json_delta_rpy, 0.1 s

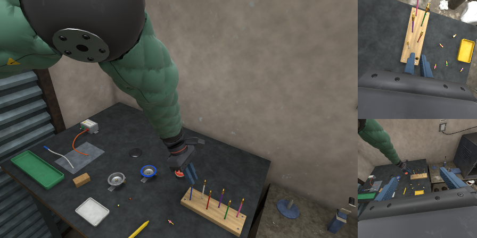R 636 -122 560, 53 78 -34, 83 -55 5, 110. L 785 340 144, 41 -29 -87, -59 -81 -1, 15. Camera 648 -154 727, 12 83 -54, 99 -11 6

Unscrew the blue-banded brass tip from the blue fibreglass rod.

{"right": {"position": {"x": 0.1, "y": 0.4, "z": 0.0}}, "left": {"position": {"x": 0.3, "y": 0.4, "z": -0.5}, "rotation": {"roll": -0.2, "pitch": -0.2, "yaw": -12.3}}}
